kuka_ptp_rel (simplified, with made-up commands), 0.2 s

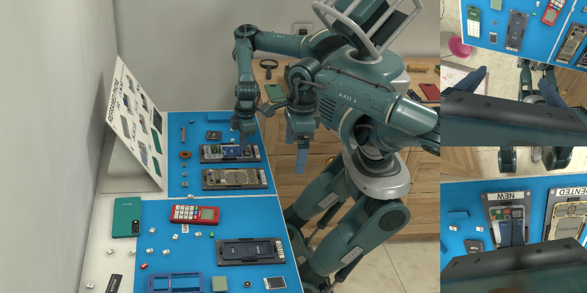R joints 84 40 -100 126 -101 81 77, 333 -120 43, 0 0 -100, -17 99 1, 0. L joints 10 121 20 126 133 -94 40, 277 311 320, 0 0 -100, 0 -100 0, 110. Torso joints 353. Base. Camera 556 1292 1032, -8 -82 -57, -100 8 3

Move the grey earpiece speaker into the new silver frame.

R: PTP_REL {A1 1.83, A2 -7.91, A3 -0.41, A4 -9.45, A5 3.19, A6 -0.97, A7 -23.35}
R: GRIP(14.0)
L: PTP_REL {A1 0.05, A2 0.09, A3 0.11, A4 -0.13, A5 0.15, A6 -0.13, A7 -0.04}
SET_torso({t1 -1.1})
